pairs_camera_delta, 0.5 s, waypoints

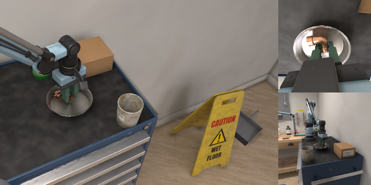R -233 10 1018, -16 67 73, 69 -45 57, 23. Camera 1784, 16 -67 -73

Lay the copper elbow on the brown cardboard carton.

position x=+36 y=-100 z=-1 grip=-23
